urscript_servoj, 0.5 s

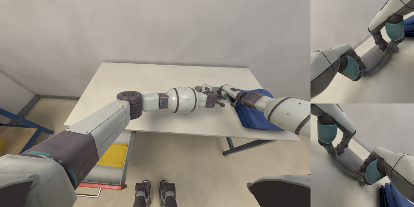R joints 47 75 -59 94 33 -10 42, 691 -513 837, 33 5 -94, 92 21 33, 1, tips 22 45 153, 29 66 156, 5 65 154. L joints 74 -7 -92 73 2 -67 81, 692 -377 839, 33 -7 -94, -90 28 -33, 1, tips 22 -43 154, 29 -64 155, 6 -65 155. Torso joints 524. Base. Head 0 55. Camera 154 0 1488, 57 0 -82, 0 -100 0
servoj([0.8164, 1.3043, -1.0337, 1.6442, 0.5722, -0.1784, 0.7405]) # right
rq_move(254) # right
set_thumb([0.022, 0.045, 0.153]) # right
set_index([0.029, 0.066, 0.156]) # right
set_middle([0.005, 0.065, 0.154]) # right
servoj([1.2848, -0.1183, -1.6009, 1.2799, 0.0288, -1.1736, 1.4083]) # left
rq_move(253) # left
set_thumb([0.022, -0.043, 0.154]) # left
set_index([0.029, -0.064, 0.155]) # left
set_middle([0.006, -0.065, 0.155]) # left
set_torso([0.524])
set_base([0.000, 0.000, 0.0000])
set_head([0.0007, 0.9587])

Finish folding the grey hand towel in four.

servoj([0.8896, 1.3465, -1.0817, 1.6866, 0.6521, -0.2031, 0.6981]) # right
rq_move(255) # right
set_thumb([0.026, 0.080, 0.138]) # right
set_index([0.028, 0.038, 0.143]) # right
set_middle([0.007, 0.054, 0.148]) # right
servoj([1.3180, -0.1115, -1.5843, 1.3228, 0.0658, -1.2111, 1.3864]) # left
rq_move(255) # left
set_thumb([0.026, -0.083, 0.137]) # left
set_index([0.028, -0.037, 0.142]) # left
set_middle([0.007, -0.053, 0.148]) # left
set_base([0.000, 0.000, -0.0001])
